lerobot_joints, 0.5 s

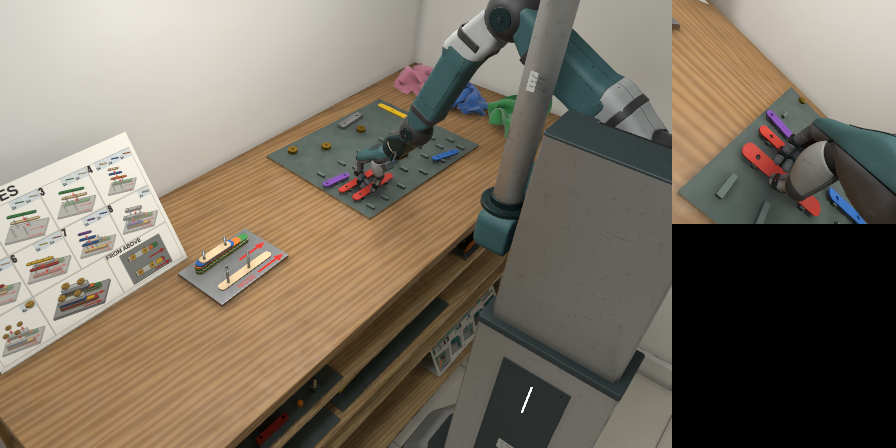R joints -85 55 102 -14 -1, 96 585 30, 2 0 -100, 7 100 0, 11, tips 15 34 124, 23 60 126, 6 60 125. Torso joints 720. Base. Camera -915 -128 924, 60 48 -64, 65 -76 3
{"j1.pos": -85.1, "j2.pos": 54.5, "j3.pos": 102.2, "j4.pos": -13.7, "j5.pos": -1.5, "grip.pos": 12, "thumb_x.pos": 14.7, "thumb_y.pos": 33.8, "thumb_z.pos": 123.7, "index_x.pos": 23.2, "index_y.pos": 59.9, "index_z.pos": 125.5, "middle_x.pos": 6.1, "middle_y.pos": 60.5, "middle_z.pos": 124.5, "t1.pos": 719.6, "forward.pos": 0.0, "left.pos": 0.0, "turn_left.pos": 0.0}

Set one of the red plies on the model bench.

{"j1.pos": -87.1, "j2.pos": 46.9, "j3.pos": 103.9, "j4.pos": -7.1, "j5.pos": -1.6, "grip.pos": 0, "thumb_x.pos": 17.1, "thumb_y.pos": 53.2, "thumb_z.pos": 117.2, "index_x.pos": 21.8, "index_y.pos": 48.5, "index_z.pos": 121.9, "middle_x.pos": 6.1, "middle_y.pos": 50.7, "middle_z.pos": 121.6, "t1.pos": 719.6, "forward.pos": 0.1, "left.pos": 0.0, "turn_left.pos": 0.0}
